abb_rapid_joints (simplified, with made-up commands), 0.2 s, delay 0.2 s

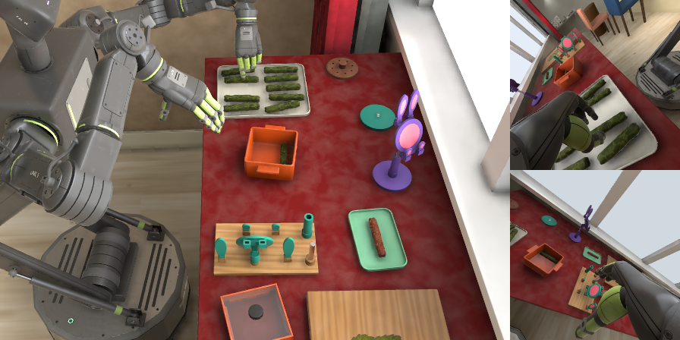R joints 125 39 -76 118 -86 102 -100, 380 -112 322, 0 0 -100, 100 -3 0, 96, tips 15 -12 123, 21 106 124, 4 106 125, -13 107 122, -28 104 102. L joints 38 61 -19 86 100 -97 -68, 433 379 52, 1 1 -100, -13 99 1, 13, tips 15 -27 124, 15 -67 125, 6 -43 74, -9 -40 66, -21 -39 59. Torso joints 316. Base. Camera 589 -938 1142, -6 65 -76, 100 9 0
T_ROB_R: MoveAbsJ [124.7,39.0,-76.5,117.8,-86.2,102.3,-99.7], v10, fine, tool0;
T_ROB_R: g_MoveTo 96.0;
T_ROB_R: Set_thumb [14.9,-12.0,123.1];
T_ROB_R: Set_index [21.1,105.6,124.2];
T_ROB_R: Set_middle [3.9,106.3,125.3];
T_ROB_R: Set_ring [-12.6,106.7,121.6];
T_ROB_R: Set_little [-28.2,104.3,102.2];
T_ROB_L: MoveAbsJ [37.9,61.0,-18.8,86.4,100.1,-97.4,-67.8], v10, fine, tool0;
T_ROB_L: g_MoveTo 13.4;
T_ROB_L: Set_thumb [15.1,-26.8,124.4];
T_ROB_L: Set_index [14.8,-66.8,125.4];
T_ROB_L: Set_middle [6.3,-43.4,74.3];
T_ROB_L: Set_ring [-9.5,-40.2,65.9];
T_ROB_L: Set_little [-21.4,-38.9,59.5];
Set_torso [316.2];
Set_base [0.0,0.0,0.0];

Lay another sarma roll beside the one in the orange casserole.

T_ROB_R: MoveAbsJ [124.9,44.9,-74.8,121.4,-84.4,103.6,-101.5], v150, fine, tool0;
T_ROB_L: MoveAbsJ [35.7,60.5,-18.6,93.2,100.1,-95.0,-62.7], v150, fine, tool0;
T_ROB_L: Set_thumb [15.0,-26.9,124.4];
T_ROB_L: Set_index [14.5,-66.6,125.3];
T_ROB_L: Set_middle [6.2,-43.6,74.0];
T_ROB_L: Set_ring [-9.5,-40.2,66.1];
T_ROB_L: Set_little [-21.2,-39.0,60.0];
Set_base [12.0,27.2,0.4];
